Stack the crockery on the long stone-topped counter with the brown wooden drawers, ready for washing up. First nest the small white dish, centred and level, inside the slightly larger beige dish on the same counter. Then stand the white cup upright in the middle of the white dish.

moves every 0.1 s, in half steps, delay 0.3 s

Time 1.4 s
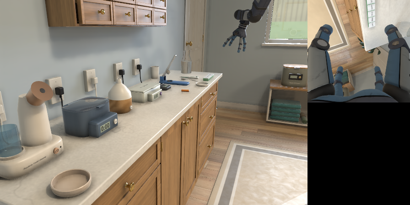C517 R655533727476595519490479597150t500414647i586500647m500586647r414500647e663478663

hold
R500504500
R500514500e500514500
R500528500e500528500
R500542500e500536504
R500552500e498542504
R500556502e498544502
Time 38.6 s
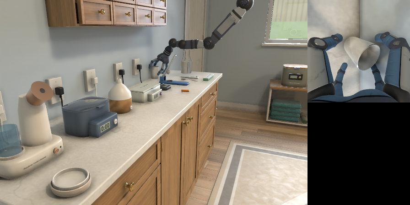C517 R505575733449584519476465591105t500439647i561500646m500561647r440500647e600523697

Rt500507500i489500500m500488500r512500500
Rt500508500i501500500m500501500r512500500
Rt500510500r505500500
Rt500505500r505500500
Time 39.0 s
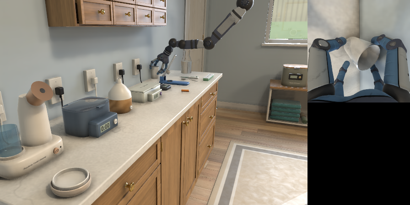C517 R505575733449584519476465591085t500450647i551499647m499551647r452500647e600523697

Rt500505500i501501500
Rt500502499i495501499m501494499r505500499
Rt500506499i488501499m500488499r509500498
Rt500501500i500501500m500499500r500501500
Rt500503500i495501500m501495500r504500499
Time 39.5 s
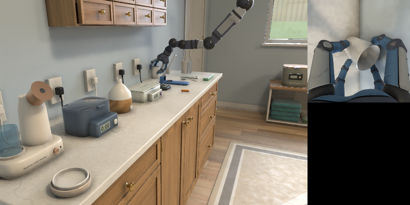C517 R505576733449584519476465591077t500459647i552499647m500552647r461500647e600523697

R500502500t500506498i489501498m501489498r510500497
Rt500510497i483501497m501483497r515500495
hold
Rt500507498
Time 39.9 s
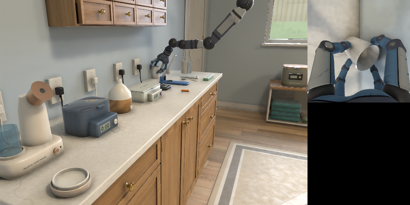C517 R505576733449584519476465591069t500464646i550499646m499549646r465500646e599523697

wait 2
R516478495
R539454491500502500500
R565444488500504500500r511502497
R580444485
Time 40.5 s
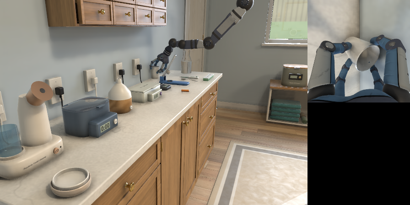C517 R505575733449584519476465591066t500466645i549499646m499548646r466499645e599522698

R578456485500502500500m503487498
R563470488
R555478487500502498500
R564478480
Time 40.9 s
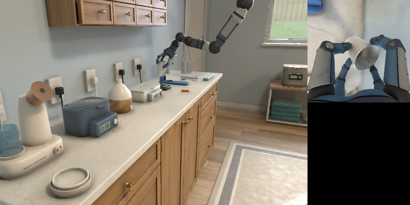C517 R520564730449584520478465591065t500466645i549499646m499547646r467499645e609530694

R583478467i484503497
R593484450498498498500
R590492436498494498500
R577500422500488498500m503486497
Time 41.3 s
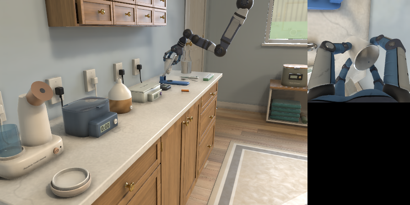C517 R533558726450584521479465591065t500466645i549498646m499547646r467499645e619535691

R564506411500482498500
R551510402500476498500
R539510395498472498500
R530508392498470498500
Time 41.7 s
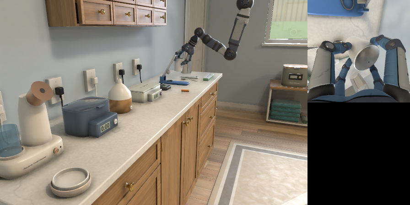C517 R552557711450585517473465590065t500466645i549499646m499547646r467499645e635541684

R520504389498466498500m504486497
R512502389498464498500r511503496
R506498386498462500500
R502498386498462500500r511502497
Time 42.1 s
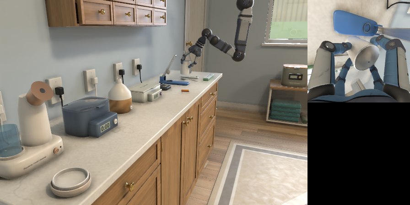C517 R560559688449586507454466582065t500466645i549499646m499547646r467499645e647542679

R500498386498464498500i484504497
R496498385498464498500
R496498385500464500500
R500500390500466500500
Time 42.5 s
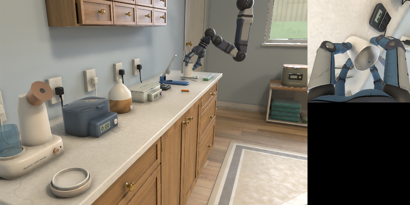C517 R562559664450586493434467567065t500466645i549498646m500547646r467500645e649542678

R501502398498470500500
R501502422498478500500
R502500460
R499500490498496500500
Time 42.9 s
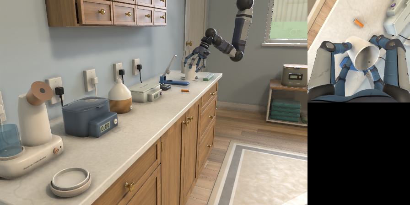C517 R562559640453587482419467549065t500466645i549498646m500547646r467500645e643542675

hold
Rt500505498i484505497
R500498498
B500501500
